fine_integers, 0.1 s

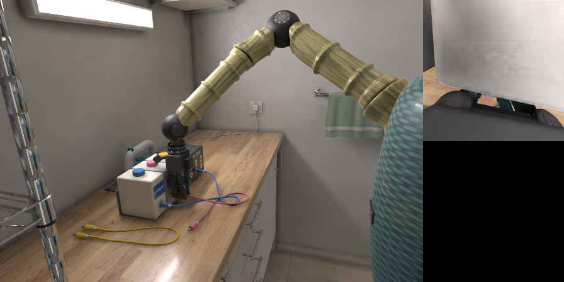R 761 -144 57, 0 0 -100, 7 -100 0, 14. Base. Camera 276 606 502, 41 -87 -29, -91 -42 -5
76055,-14386,5739,-31381,-1147,78,1417,0,0,0

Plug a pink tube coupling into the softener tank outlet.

75973,-14353,5809,-31333,-1158,50,3036,-17,0,-2
